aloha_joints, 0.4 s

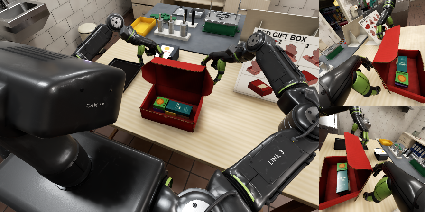R joints 95 37 -89 66 124 -65 -23, 578 -129 1032, -24 23 -94, 61 79 4, 60, tips 15 9 125, 24 84 126, 6 84 125, -10 41 66, -22 39 59. L joints 72 31 -47 72 91 -82 -10, 573 125 1031, -22 -25 -94, -66 75 -4, 60, tips 15 -10 124, 23 -84 125, 6 -84 125, -10 -40 66, -22 -39 59. Torso joints 404. Base. Camera -20 -199 1549, 57 29 -77, 40 -92 -5
[1.260, 0.550, -0.815, 1.255, 1.583, -1.426, -0.172, 0.62, 0.015, -0.010, 0.124, 0.023, -0.084, 0.125, 0.006, -0.084, 0.125, -0.010, -0.040, 0.066, -0.022, -0.039, 0.059, 1.650, 0.641, -1.558, 1.158, 2.173, -1.135, -0.395, 0.62, 0.015, 0.009, 0.125, 0.024, 0.084, 0.126, 0.006, 0.084, 0.125, -0.010, 0.041, 0.066, -0.022, 0.039, 0.059, 0.404, 0.000, 0.000, 0.000]

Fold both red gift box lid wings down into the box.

[1.206, 0.605, -0.803, 1.395, 1.522, -1.342, 0.102, 0.51, 0.015, -0.014, 0.124, 0.023, -0.081, 0.125, 0.006, -0.082, 0.125, -0.010, -0.041, 0.066, -0.021, -0.039, 0.059, 1.660, 0.713, -1.588, 1.302, 2.124, -0.997, -0.128, 0.54, 0.015, 0.012, 0.125, 0.024, 0.083, 0.126, 0.006, 0.082, 0.125, -0.010, 0.040, 0.066, -0.021, 0.039, 0.059, 0.404, 0.000, 0.000, 0.000]
